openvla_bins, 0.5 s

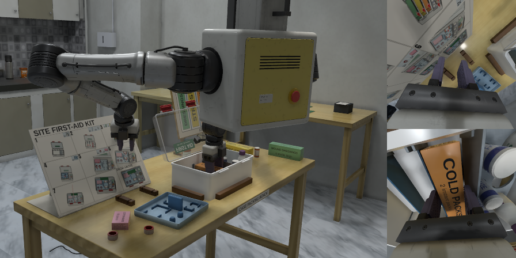R 84 155 1619, 2 96 29, 61 -24 75, 50. L -246 61 1482, -2 84 55, 100 4 -2, 30. Base. Camera 588, 3 -97 -23

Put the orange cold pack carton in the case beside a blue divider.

128 123 126 159 135 105 136 128 128 128 128 128 128 82 128 128 128
